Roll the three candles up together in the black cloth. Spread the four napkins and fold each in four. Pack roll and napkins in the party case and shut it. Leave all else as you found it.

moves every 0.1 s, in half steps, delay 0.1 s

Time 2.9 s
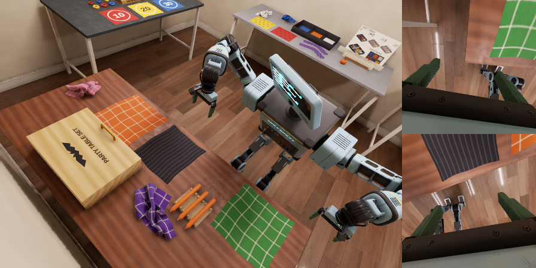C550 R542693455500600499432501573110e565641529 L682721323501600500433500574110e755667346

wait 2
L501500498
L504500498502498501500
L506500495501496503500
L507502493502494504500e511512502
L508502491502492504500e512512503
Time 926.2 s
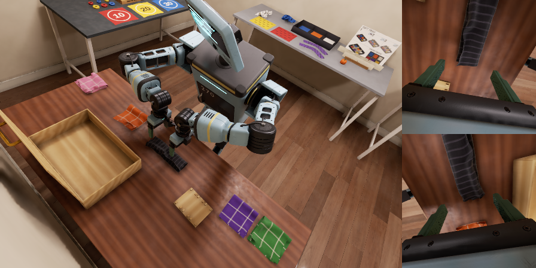C550 R490715429500600500435500424092e445668491 L517717406500600499565501576092e584639374

hold
hold
hold
R500504500 L500504500
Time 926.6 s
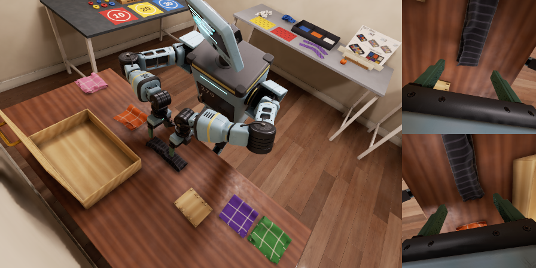C550 R490715429500600500435500424092e445668491 L517717406500600499565501576092e584639374

R500510500 L500510500
R500516500 L500518500
R500522500 L500522500
R500530500 L502528501
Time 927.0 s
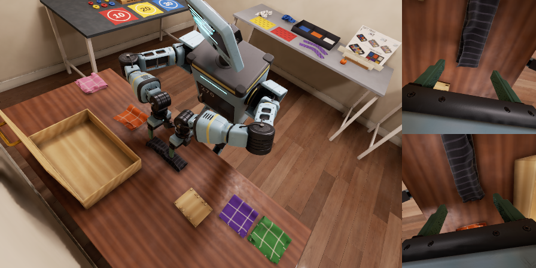C550 R491718428500600500435500424092e445669491 L517720406500600499565501576092e584640374

R499536502 L502534501
R501538503 L500538500
R502538501 L500538500
R502538501 L502538501
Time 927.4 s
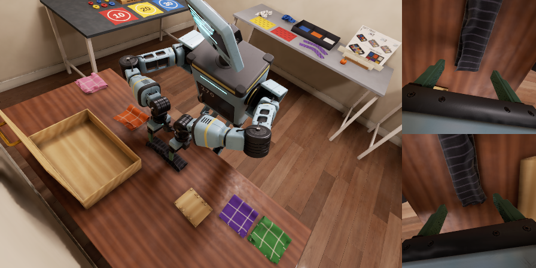C550 R491726429500600500435500424092e445674492 L518728406500600499565501576092e582646374

R500538500 L500536500e493516500
R500538500 L500536500e492512502
R500538500 L500538500
R500536500 L500538500503498499500
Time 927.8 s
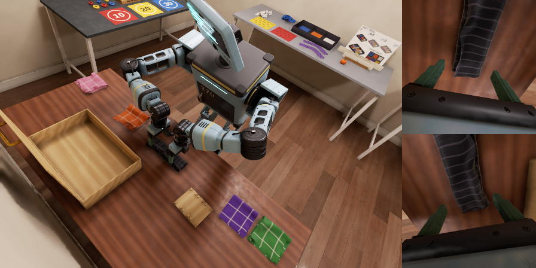C550 R491734429500600500435500424092e446677492 L518735406500600499565501576092e581648374

R501538503 L500538500
R500536500 L500536500500500500500
R500536500 L502536501
R500532500 L500532500
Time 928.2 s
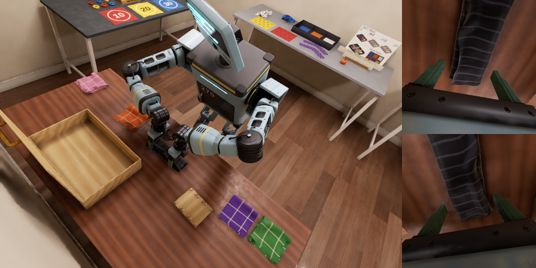C550 R491743429500600500435500424092e447682493 L518745406500600500565500576092e579655374

R500528500 L500526500
R500518500 L500518500
R500510500 L500512500
R500506500
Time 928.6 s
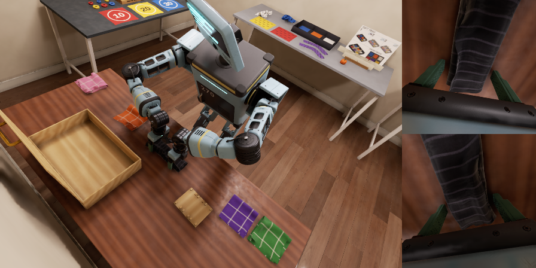C550 R491747429500600500435500424092e448685493 L518749406500600500565500576092e578658374

L500502500
hold
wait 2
L500502500
R500502500
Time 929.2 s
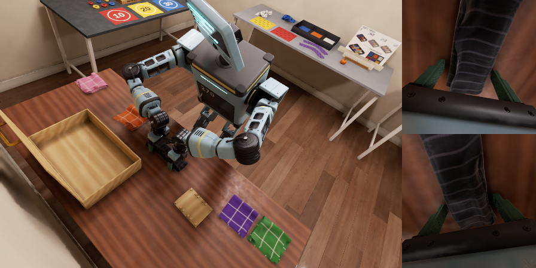C550 R491747429500600500435500424092e448685493 L518749406500600500564500576092e578658374

L501502498
R500504500 L500502500
L500502500
L500502500
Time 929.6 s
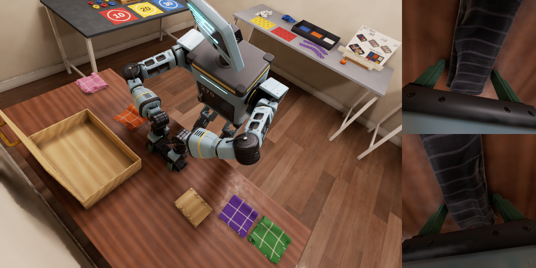C550 R491748429500600500435500424092e448685493 L518750406500600500564500576092e578658374

R500502500 L500502500e497494501
Re497494498 L500504500
R499502502
hold
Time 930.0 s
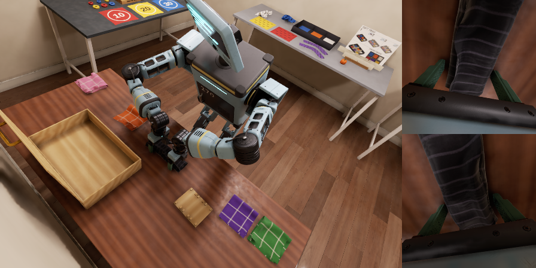C550 R491748429500600500435500424092e447684493 L518750406500600500564500576092e578658374

R500504500 L500502500
L500504500
R500502500
R500502500 L500502500
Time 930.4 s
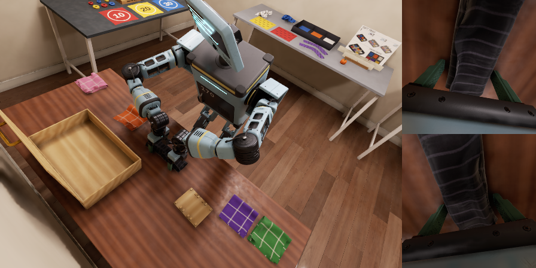C550 R491749429500600500435500424092e447685493 L518751406500600500564500576092e578658374

R500504500 L500502500
L500504500
R500500500 L500500500
hold
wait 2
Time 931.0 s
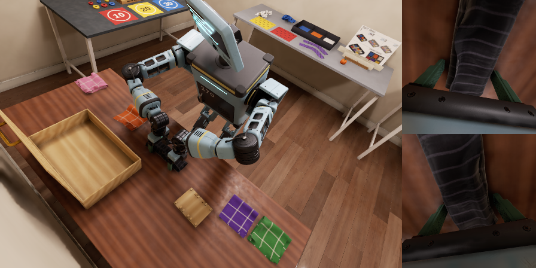C550 R491749429500600500435500424091e448685493 L518751406500600500564500576092e578658374

hold
hold
hold
hold
R500502500 L500502500
hold
R500504500 L500504500
hold
R500500500 L500500500
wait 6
R500502500 L500502500
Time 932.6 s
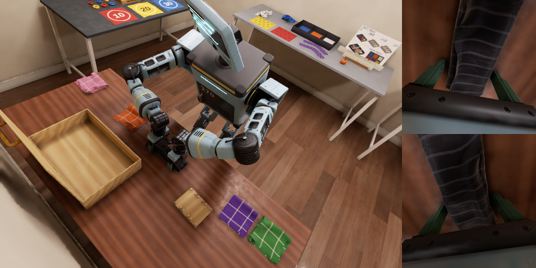C550 R491749429500600500435500424091e448685493 L518751406500600500564500576092e578658374

hold
R500504500 L500504500
hold
R500500500 L500500500
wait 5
R500500500500500500497 L500500500500500500497
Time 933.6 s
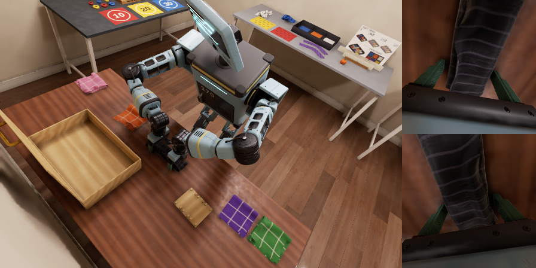C550 R491749429500600500435500424091e448685493 L518751406500600500564500576092e578658374

hold
R500500500500500500497 L500500500500500500497
hold
R500500500500500500497 L500500500500500500497
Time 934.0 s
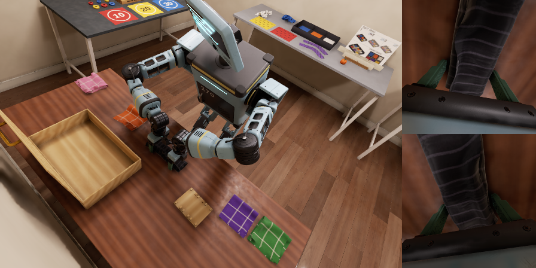C550 R491749429500600500435500424085e448685493 L518751406500600500564500576086e578658374

hold
R500500500500500500497 L500500500500500500497
hold
R500500500500500500497 L500500500500500500497
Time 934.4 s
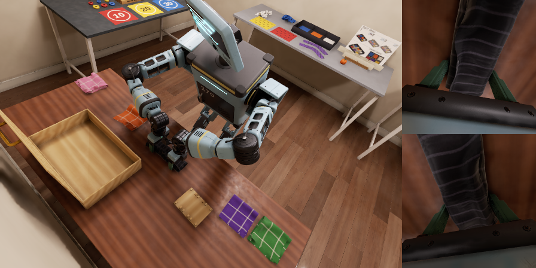C550 R491749429500600500435500424079e448685493 L518751406500600500564500576080e578658374

R500502500
R500502500500500500497 L500500500500500500497
R500504500
R500504500500500500497 L500500500500500500497
